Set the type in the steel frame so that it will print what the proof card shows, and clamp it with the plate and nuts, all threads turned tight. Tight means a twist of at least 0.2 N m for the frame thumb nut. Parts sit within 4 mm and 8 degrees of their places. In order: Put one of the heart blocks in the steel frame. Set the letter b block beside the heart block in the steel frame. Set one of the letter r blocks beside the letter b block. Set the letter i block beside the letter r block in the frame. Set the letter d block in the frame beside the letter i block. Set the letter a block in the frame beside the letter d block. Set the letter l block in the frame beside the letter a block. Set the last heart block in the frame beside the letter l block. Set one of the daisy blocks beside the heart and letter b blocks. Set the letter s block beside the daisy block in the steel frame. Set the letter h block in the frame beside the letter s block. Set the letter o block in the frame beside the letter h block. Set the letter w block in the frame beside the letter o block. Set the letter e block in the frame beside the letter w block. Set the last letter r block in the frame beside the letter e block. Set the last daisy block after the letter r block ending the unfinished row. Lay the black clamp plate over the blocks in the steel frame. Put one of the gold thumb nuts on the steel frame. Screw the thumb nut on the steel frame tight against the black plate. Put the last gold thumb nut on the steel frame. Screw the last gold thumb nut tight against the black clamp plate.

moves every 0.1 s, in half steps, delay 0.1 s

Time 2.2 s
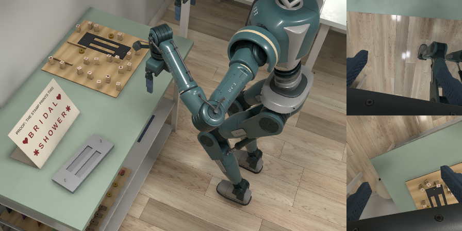C552 R527790606500600500450500414110e577747661 L505793511501600500551500586110e544770457

B518508557
B520509561
B521510567
B522511571
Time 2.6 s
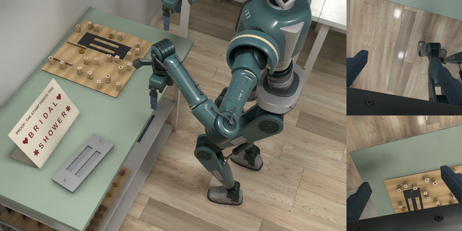C552 R513790590500600500465500407110e554747653 L507793493501600500536500593110e555770446

B523512575
B524512578
B525512580
B525512582
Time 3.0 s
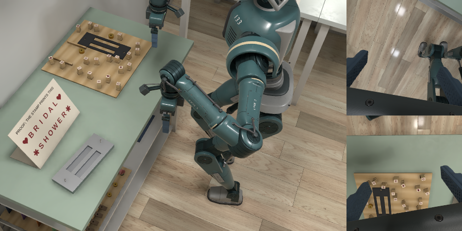C552 R500790565500600500486500401110e526747636 L515793469501600500514500599110e573770434

B525513584
B526513585
B526513585
B527513586
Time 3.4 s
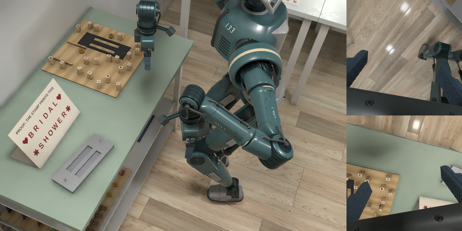C552 R492790535500600500511500401110e500747610 L531793446501600500490500599110e595770426

B526513586
B526513584
B525513581
B524512578
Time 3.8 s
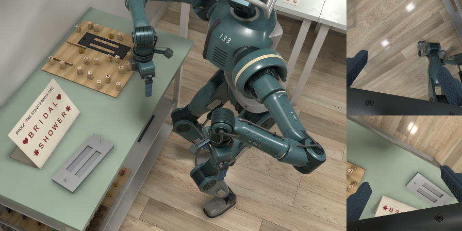C552 R492790503500600500536500407110e480747578 L552793427501600500465500594110e619770424

B523511576
B522511573
B522510569
B520509564
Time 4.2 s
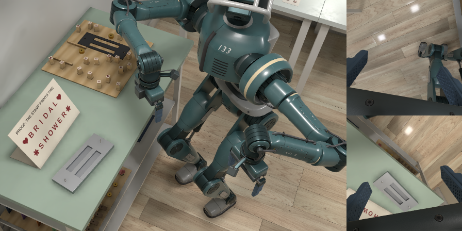C552 R498790476500600500556500417110e470747545 L574793415501600501444500583110e640770427

B518509559
B516508553
B515507547
B513506541
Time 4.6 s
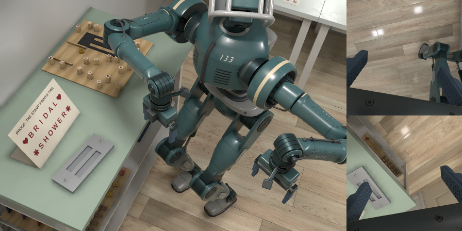C552 R508790455500600500570500428110e468747519 L593793409500600501431500572110e656770433

B511505535
B509503528
B507502522
B505502515
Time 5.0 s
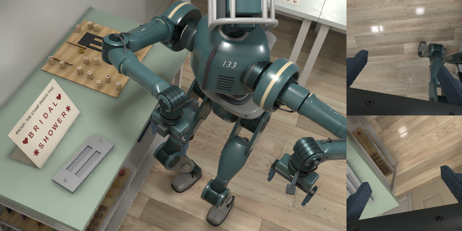C552 R515790444500600500577500436110e468747503 L605793407500600501423500564110e665770438

B502501507
hold
hold
hold
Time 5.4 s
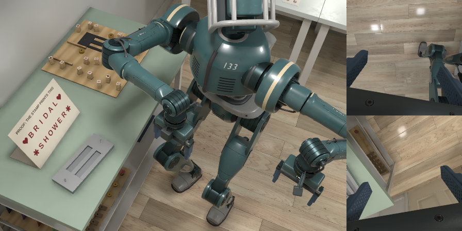C552 R517790441500600500579500438110e469747499 L608793407500600501421500562110e667770439

hold
hold
hold
R487502518500500500460
R469504540500502500460
